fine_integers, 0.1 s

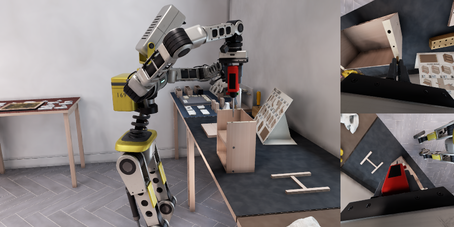R 443 -139 1240, 1 0 -100, -97 23 -1, 42. L 457 156 1079, 28 -7 -96, 23 97 -1, 6. Base. Camera 420 -1414 1432, -19 95 -25, 98 18 -3
44334,-13874,123979,-19444,24602,-160,4180,45701,15599,107900,3343,28301,-589,611,0,0,0

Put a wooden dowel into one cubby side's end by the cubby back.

44319,-13855,124075,-19442,24602,-162,3199,45701,15599,107600,3343,28295,-589,14,-9,-2,0
